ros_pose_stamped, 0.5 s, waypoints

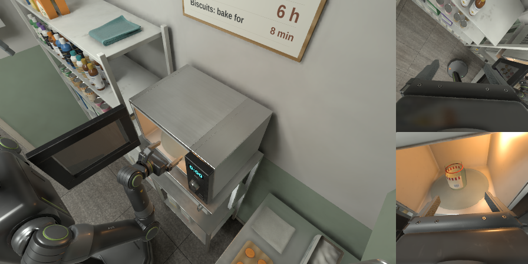R 566 -195 1298, 90 15 -40, 14 -99 -7, 110. L 313 487 1584, 27 -5 -96, 53 -83 20, 110. Camera 326 -611 2011, 44 44 -79, 69 -72 -2
right_pose: {position: {x: 0.5662, y: -0.1950, z: 1.2978}, orientation: {x: -0.836, y: -0.037, z: -0.543, w: 0.067}}
right_gripper: {position: 0.1098}
left_pose: {position: {x: 0.3134, y: 0.4874, z: 1.5835}, orientation: {x: 0.948, y: 0.286, z: 0.125, w: 0.066}}
left_gripper: {position: 0.1100}

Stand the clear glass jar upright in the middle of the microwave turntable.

right_pose: {position: {x: 0.5591, y: -0.1991, z: 1.3038}, orientation: {x: -0.840, y: -0.078, z: -0.534, w: 0.050}}
left_pose: {position: {x: 0.3128, y: 0.4877, z: 1.5836}, orientation: {x: 0.948, y: 0.286, z: 0.126, w: 0.066}}
